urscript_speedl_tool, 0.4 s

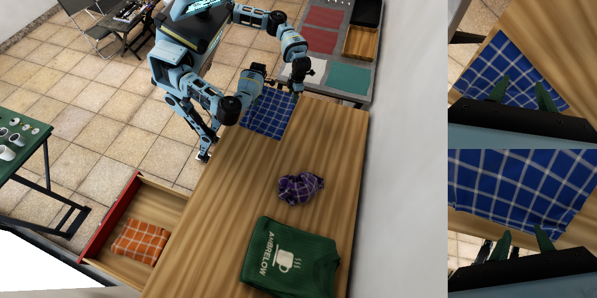R 121 964 881, -1 100 0, 14 0 -99, 48. L 332 952 890, 0 100 0, 14 0 -99, 54. Base. Camera 1852, -5 86 51, 100 5 0

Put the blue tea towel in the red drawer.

speedl(in_tool([-0.019, -0.057, 0.014, 0.01, -0.02, 0.62]), a=5) # right
rq_move(137) # right
speedl(in_tool([-0.024, 0.061, 0.020, -0.01, 0.00, 0.62]), a=5) # left
rq_move(122) # left
set_base([0.000, 0.000, 0.000])
